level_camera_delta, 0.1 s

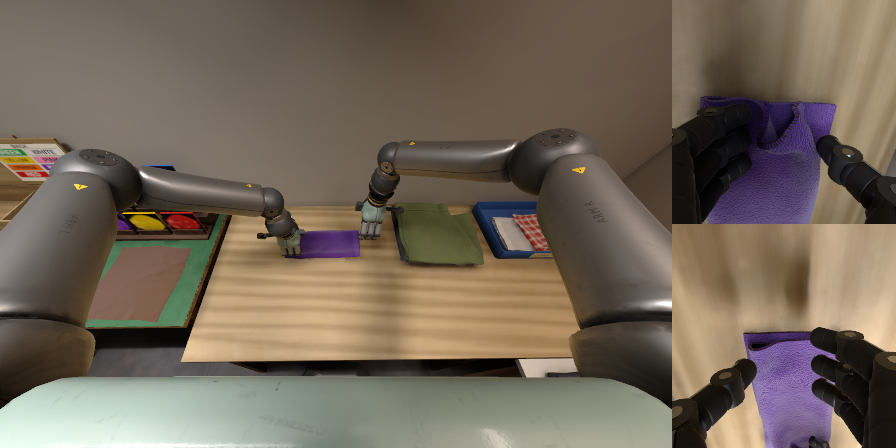R 104 639 474, -13 99 2, 4 3 -100, 42, tips 0 -31 145, 23 28 147, 0 29 147, -23 29 147. L -156 693 458, -2 93 37, -4 -37 93, 50, tips 0 35 145, 23 -33 146, 0 -33 147, -23 -33 146. Base. Head 0 52. Camera 1488, 0 79 61, 100 0 0

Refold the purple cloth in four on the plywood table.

R486506512496501494498t500501500i500500500m500499500r500499500 L500499500500500500501t500500500i500499501m500499500r500499501 B500500500
